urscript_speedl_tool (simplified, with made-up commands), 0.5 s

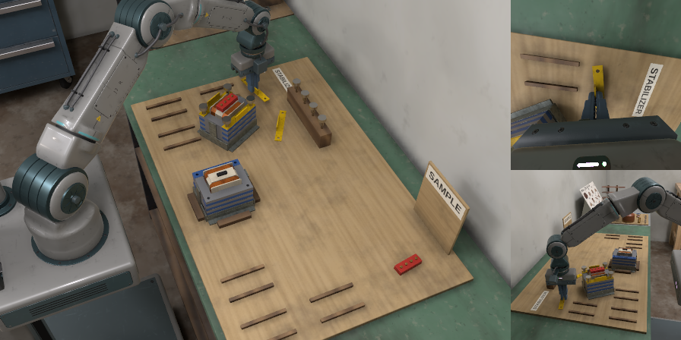R -13 1099 1261, 0 100 0, 81 0 59, 2. Base. Camera 1138, 0 76 66, 100 1 0

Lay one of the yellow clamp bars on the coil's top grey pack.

speedl(in_tool([-0.122, -0.114, -0.177, -0.01, 0.00, -0.54]), a=5)
rq_move(255)
set_base([0.000, 0.000, 0.000])
